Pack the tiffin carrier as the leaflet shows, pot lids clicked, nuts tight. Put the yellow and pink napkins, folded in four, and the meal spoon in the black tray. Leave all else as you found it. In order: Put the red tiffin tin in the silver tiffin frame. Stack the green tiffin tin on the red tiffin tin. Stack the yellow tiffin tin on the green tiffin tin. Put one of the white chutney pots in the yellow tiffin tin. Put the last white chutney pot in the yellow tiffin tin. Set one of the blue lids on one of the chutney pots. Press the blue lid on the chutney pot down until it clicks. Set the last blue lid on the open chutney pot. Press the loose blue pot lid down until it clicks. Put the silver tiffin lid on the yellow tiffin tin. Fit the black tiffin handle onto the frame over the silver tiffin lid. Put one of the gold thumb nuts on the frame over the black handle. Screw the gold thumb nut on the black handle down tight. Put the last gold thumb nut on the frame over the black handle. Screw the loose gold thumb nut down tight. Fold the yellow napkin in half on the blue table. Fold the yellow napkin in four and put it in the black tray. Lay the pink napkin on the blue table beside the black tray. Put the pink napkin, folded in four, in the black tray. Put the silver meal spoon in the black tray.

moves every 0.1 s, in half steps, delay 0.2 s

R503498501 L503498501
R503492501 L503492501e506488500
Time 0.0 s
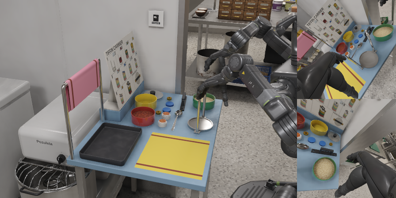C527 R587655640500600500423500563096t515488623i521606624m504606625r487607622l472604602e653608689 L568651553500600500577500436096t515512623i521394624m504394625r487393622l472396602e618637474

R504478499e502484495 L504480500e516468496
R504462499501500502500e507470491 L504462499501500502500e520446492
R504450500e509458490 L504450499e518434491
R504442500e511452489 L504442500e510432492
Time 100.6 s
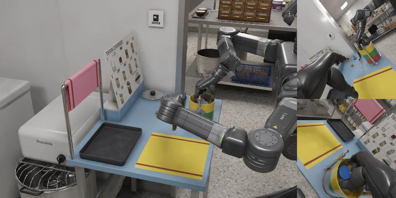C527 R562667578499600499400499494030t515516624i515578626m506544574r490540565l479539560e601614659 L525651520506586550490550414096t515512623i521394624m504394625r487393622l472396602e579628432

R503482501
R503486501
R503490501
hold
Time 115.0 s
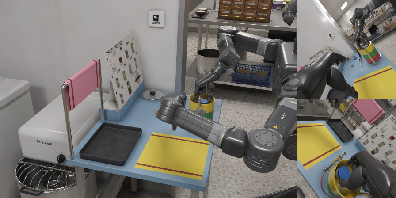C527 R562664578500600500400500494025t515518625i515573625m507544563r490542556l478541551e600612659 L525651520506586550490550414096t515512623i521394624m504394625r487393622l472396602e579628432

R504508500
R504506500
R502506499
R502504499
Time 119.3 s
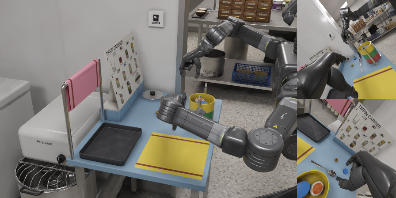C527 R545644606500600500405500531033t515514625i515580625m507544574r490540566l479539559e611603667 L525651520506586550490550414096t515512623i521394624m504394625r487393622l472396602e579628432

R459512581501528502500i500501500
R460514578501528502500t500498500i500501500
R463518573501530502500i500501500
R467526563503530501500i500501500
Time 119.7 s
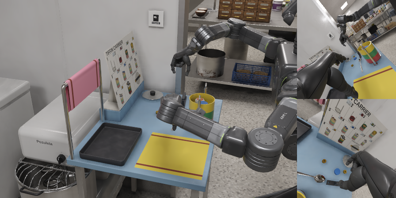C527 R536647623500600499414501550034t514513625i515581625m507544574r490540566l479539559e613605668 L525651521506586550490550414096t515512623i521394624m504394625r487393622l472396602e579628432

R473536552502526499500i500501500
R478546543500520500500
R484554535501514502500
R490568523501508502500
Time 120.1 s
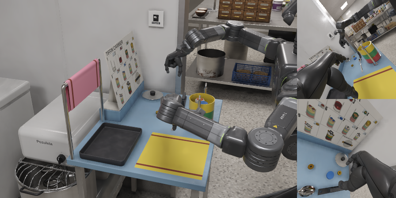C527 R529655634501600500425501566036t514512625i515582625m507544574r490540566l479539559e611609668 L525651520506586550490550414096t515512623i521394624m504394625r487393622l472396602e579628432

R496578512501506502500
R500584506500506500500
R503586501500506500500
R502584499
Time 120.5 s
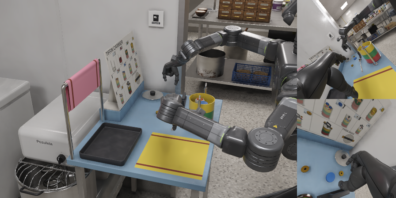C527 R528671638500600500428500570036t514512625i515582625m507544574r490540566l479539559e610616667 L525651521506587550490550414096t515512623i521394624m504394625r487393622l472396602e579628432

R503576501500504500500
R503560501e496522495
R503544501501502502500
R503524501499502503500
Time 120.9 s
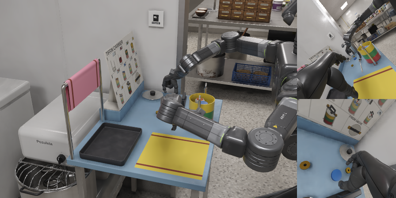C527 R528687638501600500430500572036t514512625i515582625m507544574r490540566l479539559e608623666 L525651521506586550490550414096t515512623i521394624m504394625r487393622l472396602e579628432

R503510501
hold
hold
R503504501
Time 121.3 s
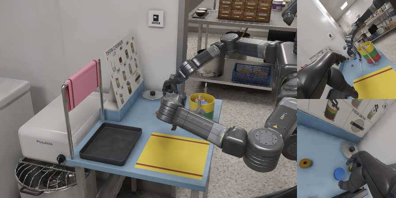C527 R528691638500600500431500572036t514512625i515582625m507544574r490540566l479539559e608625666 L525651521506586550490550414096t515512623i521394624m504394625r487393622l472396602e579628432

R503512501
R501522502
R501526502
R503524501
R502520499
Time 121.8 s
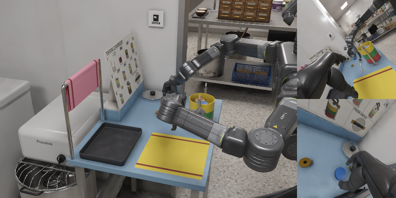C527 R528694638500600500431500572036t514512625i515582625m507544574r490540566l479539559e608627665 L525651520506586550490550414096t515512623i521394624m504394625r487393622l472396602e579628432

R500514500
R503510501
hold
R503502501
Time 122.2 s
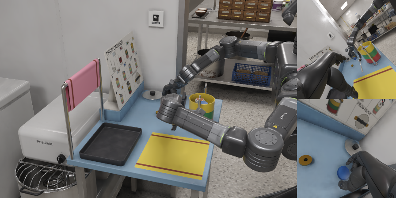C527 R527698638500600500431500572036t514512625i515582625m507544574r490540566l479539559e607629665 L525651521506586550490550414096t515512623i521394624m504394625r487393622l472396602e579628432

hold
hold
Rt501500500
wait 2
Rt500504500i500495500
hold
Ri500495500
